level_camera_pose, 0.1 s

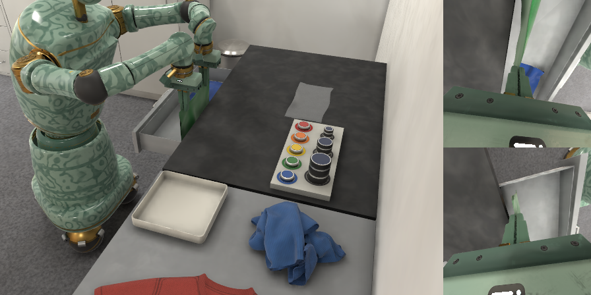R -124 713 1146, -1 100 -1, -94 -1 34, 2. L -64 714 1314, 1 100 1, -94 0 34, 2. Base. Camera 1553, 0 61 79, 100 0 0
R469678537499600499406499534002 L484678578501600501406500534002 B500500500

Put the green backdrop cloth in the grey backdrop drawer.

R469683537499600499406499534000 L484683578500600500406500534000
